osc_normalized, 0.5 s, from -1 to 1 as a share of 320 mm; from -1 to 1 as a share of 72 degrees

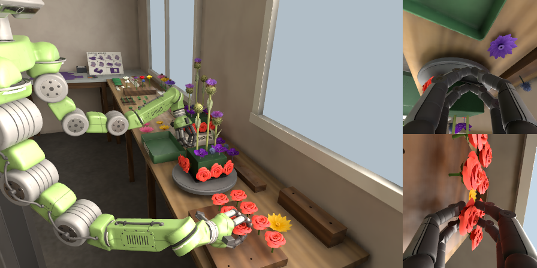R 698 -315 936, 82 39 -41, 37 18 91, 15, tips 19 -15 147, 18 16 147, -18 19 146, -18 -16 147. L 646 252 960, 25 -40 -88, 86 51 1, 0, tips 19 8 146, 18 -5 146, -18 -6 146, -18 7 146. Base. Camera 392 -894 1530, 24 88 -40, 97 -25 4

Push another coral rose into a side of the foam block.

[-0.001, 0.000, 0.007, 0.000, 0.000, 0.000, 1.00, 0.000, 0.015, -0.008, 0.000, -0.024, -0.011, 0.000, -0.023, -0.008, 0.000, 0.022, -0.012, 0.000, 0.000, 0.000, 0.000, 0.000, 0.000, 1.00, 0.000, 0.000, 0.000, 0.000, 0.000, 0.000, 0.000, 0.000, 0.000, 0.000, 0.000, 0.000, 0.000, 0.000, 0.000]
